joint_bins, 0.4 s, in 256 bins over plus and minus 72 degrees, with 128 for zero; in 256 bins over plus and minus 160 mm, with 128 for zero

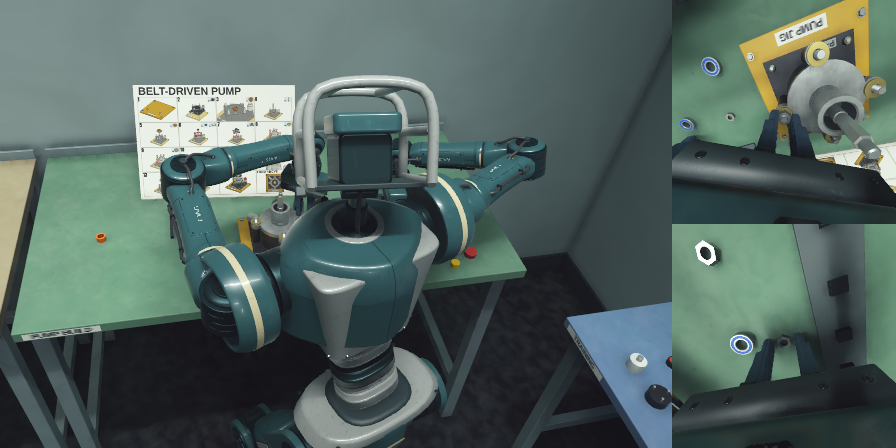R joints 97 83 -114 123 -99 76 -24, 336 -361 18, 0 0 -100, 90 -43 0, 29. L joints 94 -5 -94 85 -85 86 -142, 379 -118 100, 0 0 -100, 79 62 0, 16. Torso joints 350. Base. Camera -550 465 1082, 59 -44 -68, -54 -84 7

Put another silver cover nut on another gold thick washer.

128 128 128 128 128 128 128 19 128 128 128 128 128 128 128 19 128 128 128 128
